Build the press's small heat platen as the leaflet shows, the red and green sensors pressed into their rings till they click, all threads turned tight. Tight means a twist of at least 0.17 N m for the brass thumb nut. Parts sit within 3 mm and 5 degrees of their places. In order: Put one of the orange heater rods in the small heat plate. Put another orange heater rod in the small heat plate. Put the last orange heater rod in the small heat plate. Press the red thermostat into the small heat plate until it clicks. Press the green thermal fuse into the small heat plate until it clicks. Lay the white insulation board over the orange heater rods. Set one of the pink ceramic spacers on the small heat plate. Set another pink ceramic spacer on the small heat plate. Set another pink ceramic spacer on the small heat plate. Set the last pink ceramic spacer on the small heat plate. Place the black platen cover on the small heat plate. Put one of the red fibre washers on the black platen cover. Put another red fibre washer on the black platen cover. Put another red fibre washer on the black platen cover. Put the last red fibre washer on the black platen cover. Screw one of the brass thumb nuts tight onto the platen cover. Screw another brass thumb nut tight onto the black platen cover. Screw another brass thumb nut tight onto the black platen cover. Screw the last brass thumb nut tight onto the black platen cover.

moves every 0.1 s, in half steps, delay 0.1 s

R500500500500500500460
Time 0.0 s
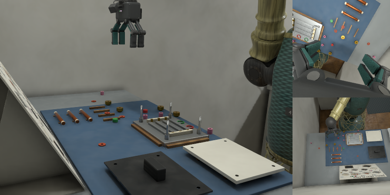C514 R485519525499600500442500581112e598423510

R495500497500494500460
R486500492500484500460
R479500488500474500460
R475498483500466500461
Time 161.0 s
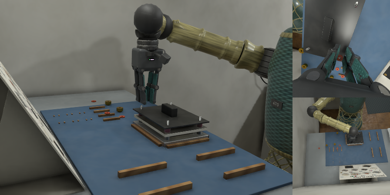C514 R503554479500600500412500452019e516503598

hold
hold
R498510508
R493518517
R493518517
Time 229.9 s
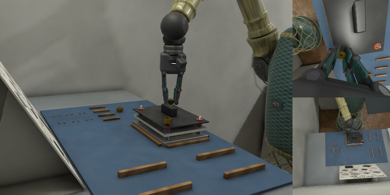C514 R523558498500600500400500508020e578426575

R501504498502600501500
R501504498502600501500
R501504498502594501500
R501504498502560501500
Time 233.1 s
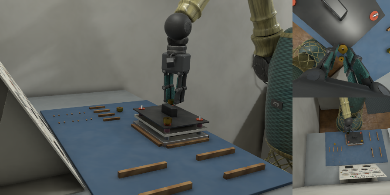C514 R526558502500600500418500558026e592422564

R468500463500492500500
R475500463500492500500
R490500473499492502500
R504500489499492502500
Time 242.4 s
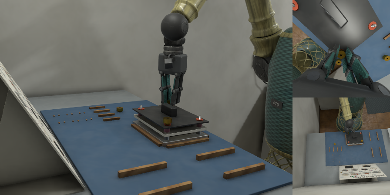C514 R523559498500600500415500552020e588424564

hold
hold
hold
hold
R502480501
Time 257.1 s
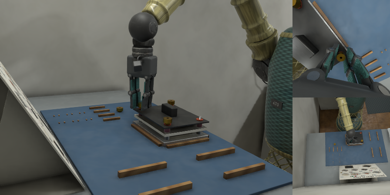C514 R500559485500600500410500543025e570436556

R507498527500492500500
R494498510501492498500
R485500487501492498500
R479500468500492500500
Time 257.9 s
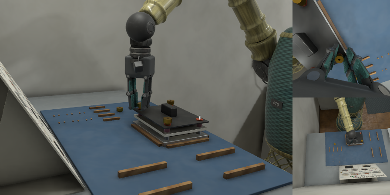C514 R497559481500600500405500531026e567438557

R513500514499492502500
R518500533500492500500
R516498544500490500500
R514498545500490500500
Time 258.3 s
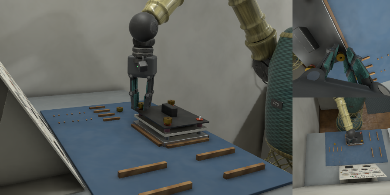C514 R499559485500600500403500525026e567437559

R500498528500492500500
R491498511501492498500
R491500504
hold
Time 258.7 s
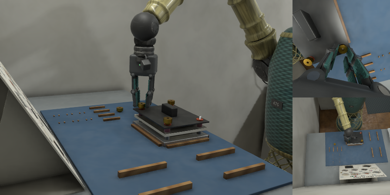C514 R500559490500600500402500518026e567435565

hold
R489500482500498500500
R487500463502494501500
R487500454501492503500
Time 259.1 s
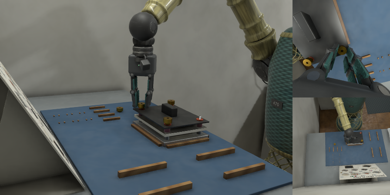C514 R499559488501600500401501516026e565436565

R492500454499492502500
R501500470499492502500
R506500490499492502500
R510500515499492502500
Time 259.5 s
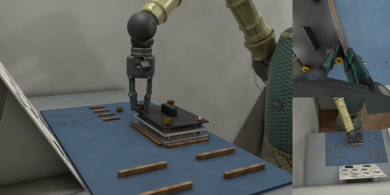C514 R499559481500600500400500510025e564439560

R507498536500490500500e499492538
R507498548501490498500
R504498546500492500500
R495498529500492500500
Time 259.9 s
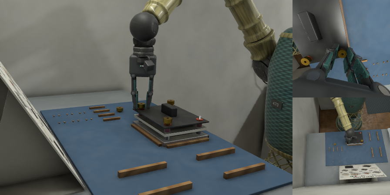C514 R499559488500600500400500502026e564438566

R491498508501492498500
R492500482501492498500
R494502462500492500500
R497500452499492502500
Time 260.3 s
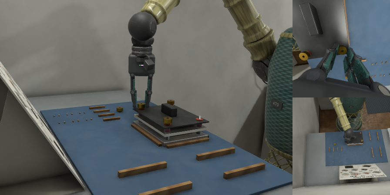C514 R499559488500600500400500496026e562438569

R499500453499492502500
R506500469499492502500
R510500490499492502500
R508500518500490500500
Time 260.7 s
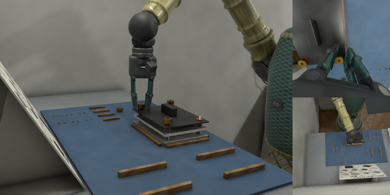C514 R499559480500600500401500489025e561440564

R500498539500490500500
R496498548500492500500
R494500543500492500500
R490500529501492498500
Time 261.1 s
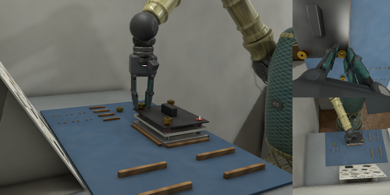C514 R499559487499600499402499482026e561439569

R488500509501492498500
R494500483503492499500
R501500462502492501500
R507500451499492502500
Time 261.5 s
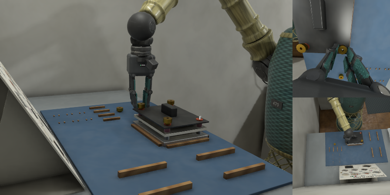C514 R498559488501600500403501476026e559440572

R510500450499492502500
R513502468499492502500
R511502488497492501500
R504500516497492501500
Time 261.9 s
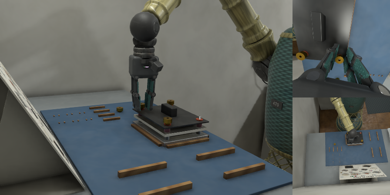C514 R500559481500600501405500469026e559441567

R494500538500490500500
R488500546500492500500
R486500545501492498500
R484498528501492498500
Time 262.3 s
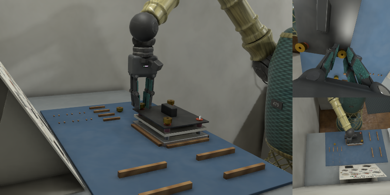C514 R499559486499600499407499463026e558441573

R487500506503492499500
R498500480502492501500
R509500464500492500500
R511500472500492500500
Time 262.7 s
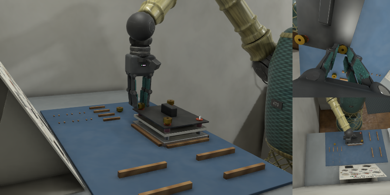C514 R497559489500600500410500457026e556442575

R507500488499500502492
R505500496499542502500
R503500499500586500500
R501500498500606500500
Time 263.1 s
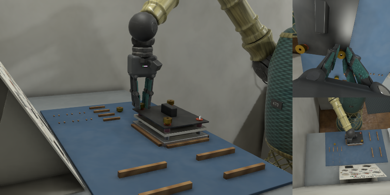C514 R499559485500600500403500474021e558441571

R501500498499606502490e553476440
R500500500502586501490
R500500500502566501490
R500500500502558501490
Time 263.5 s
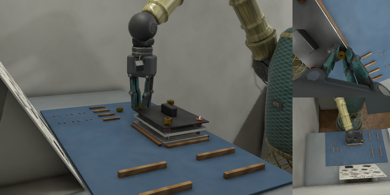C514 R499559485500600500409500542021e568436559

R500500500500552500500
R500498500500534500500
hold
hold
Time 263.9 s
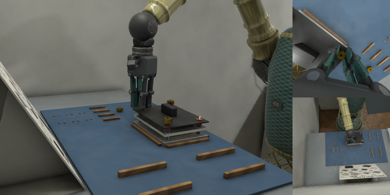C514 R499559485500600499424500565021e573435553

hold
hold
R501498498500506500513
hold
hold
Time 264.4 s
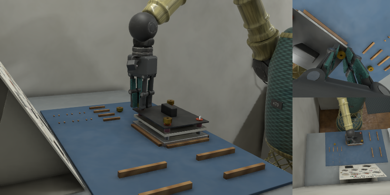C514 R499559485500600499425500566032e573435553

R499500502
hold
hold
hold
R502472501
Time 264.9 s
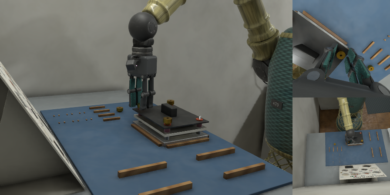C514 R499559485500600499426500567034e574435552

R498448503500498500500
R491450516500490500500
R484472532501482498516
R474490545501474498500
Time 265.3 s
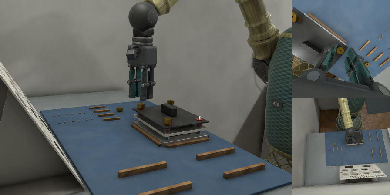C514 R498551487500600499424500565034e576432556

R468496556500468500500
R466500559500466500500
R465500561500466500500
R465500561500468500500
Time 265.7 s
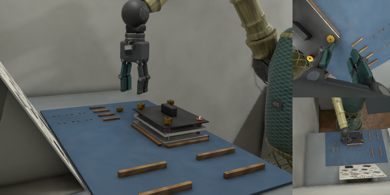C514 R493550496500600500413500549050e570433568

R468498560502468501500
R466500559502466501500
R467500557500466500500
R470502552500468500500
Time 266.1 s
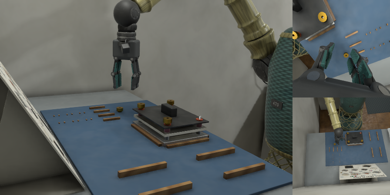C514 R485549510500600500403500526050e564435581

R475502543500472500500
R484512528500484500500
R491524516
R496518507
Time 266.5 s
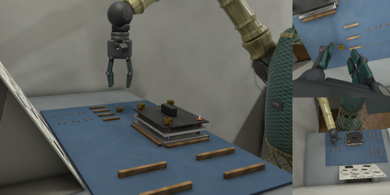C514 R479551521500600500400500503050e559438591

R499506502
hold
hold
hold
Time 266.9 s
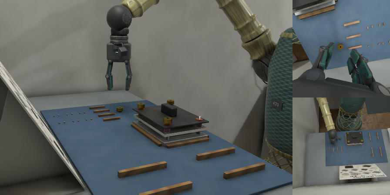C514 R478553522500600500400500503050e558439591

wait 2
R502524501500500500486
R503550502
R503564502
R503560502
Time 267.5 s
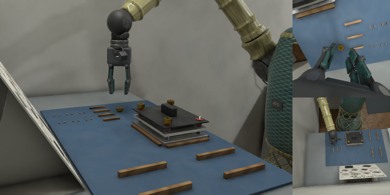C514 R478557522500600500400500503040e556440590

R503552502
R502544501
R500534500
R500522500
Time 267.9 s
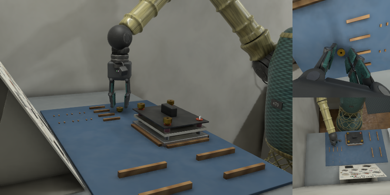C514 R479571523500600500400500503036e552444588

R500510500
hold
hold
hold
hold
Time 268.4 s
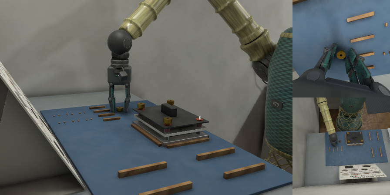C514 R479574523500600500400500503036e551445587

R501500498499500502481
hold
hold
hold
hold
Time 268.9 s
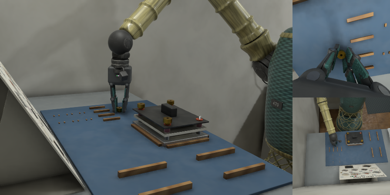C514 R479574522500600499400500503021e551445587

hold
R500498500500500500495
hold
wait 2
R500470500
